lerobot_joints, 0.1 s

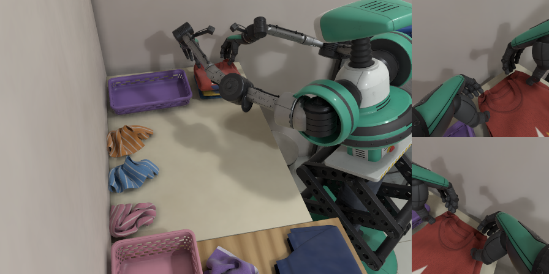R joints 83 21 -57 89 34 -83 82, 676 -11 840, 11 36 -93, 93 -36 -3, 44, tips 15 17 124, 21 77 125, 4 76 125, -13 77 122, -28 79 109. L joints 96 11 -41 35 69 -78 -23, 739 94 846, -18 -14 -97, -75 66 4, 44, tips 15 -17 124, 21 -76 126, 4 -76 126, -13 -77 122, -27 -78 109. Torso joints 116. Base. Camera -289 1068 1772, 51 -51 -69, -70 -71 0
{"right_j1.pos": 83.0, "right_j2.pos": 21.0, "right_j3.pos": -57.2, "right_j4.pos": 89.5, "right_j5.pos": 34.4, "right_j6.pos": -83.3, "right_j7.pos": 81.7, "right_grip.pos": 46, "right_thumb_x.pos": 15.1, "right_thumb_y.pos": 17.2, "right_thumb_z.pos": 124.5, "right_index_x.pos": 21.0, "right_index_y.pos": 76.6, "right_index_z.pos": 125.4, "right_middle_x.pos": 3.6, "right_middle_y.pos": 76.5, "right_middle_z.pos": 125.1, "right_ring_x.pos": -12.6, "right_ring_y.pos": 77.0, "right_ring_z.pos": 121.8, "right_little_x.pos": -28.0, "right_little_y.pos": 79.3, "right_little_z.pos": 109.2, "left_j1.pos": 95.8, "left_j2.pos": 10.6, "left_j3.pos": -40.7, "left_j4.pos": 35.5, "left_j5.pos": 69.3, "left_j6.pos": -78.2, "left_j7.pos": -22.8, "left_grip.pos": 45, "left_thumb_x.pos": 14.9, "left_thumb_y.pos": -17.4, "left_thumb_z.pos": 124.5, "left_index_x.pos": 21.4, "left_index_y.pos": -76.0, "left_index_z.pos": 125.7, "left_middle_x.pos": 3.9, "left_middle_y.pos": -76.1, "left_middle_z.pos": 125.7, "left_ring_x.pos": -12.6, "left_ring_y.pos": -76.7, "left_ring_z.pos": 121.5, "left_little_x.pos": -27.2, "left_little_y.pos": -78.5, "left_little_z.pos": 109.5, "t1.pos": 115.8, "forward.pos": 0.0, "left.pos": 0.0, "turn_left.pos": 0.0}

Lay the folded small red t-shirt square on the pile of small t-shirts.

{"right_j1.pos": 84.1, "right_j2.pos": 21.0, "right_j3.pos": -57.9, "right_j4.pos": 90.4, "right_j5.pos": 32.4, "right_j6.pos": -83.9, "right_j7.pos": 81.7, "right_grip.pos": 47, "right_thumb_x.pos": 15.2, "right_thumb_y.pos": 16.6, "right_thumb_z.pos": 124.5, "right_index_x.pos": 21.0, "right_index_y.pos": 77.0, "right_index_z.pos": 125.4, "right_middle_x.pos": 3.7, "right_middle_y.pos": 76.9, "right_middle_z.pos": 125.1, "right_ring_x.pos": -12.6, "right_ring_y.pos": 77.5, "right_ring_z.pos": 121.8, "right_little_x.pos": -28.0, "right_little_y.pos": 79.5, "right_little_z.pos": 109.2, "left_j1.pos": 94.3, "left_j2.pos": 12.4, "left_j3.pos": -39.5, "left_j4.pos": 40.2, "left_j5.pos": 69.7, "left_j6.pos": -77.2, "left_j7.pos": -21.8, "left_grip.pos": 48, "left_thumb_x.pos": 15.0, "left_thumb_y.pos": -16.2, "left_thumb_z.pos": 124.5, "left_index_x.pos": 21.3, "left_index_y.pos": -77.2, "left_index_z.pos": 125.7, "left_middle_x.pos": 3.9, "left_middle_y.pos": -77.3, "left_middle_z.pos": 125.7, "left_ring_x.pos": -12.5, "left_ring_y.pos": -78.3, "left_ring_z.pos": 121.5, "left_little_x.pos": -27.4, "left_little_y.pos": -79.6, "left_little_z.pos": 109.5, "t1.pos": 115.8, "forward.pos": -0.2, "left.pos": 0.0, "turn_left.pos": 0.0}
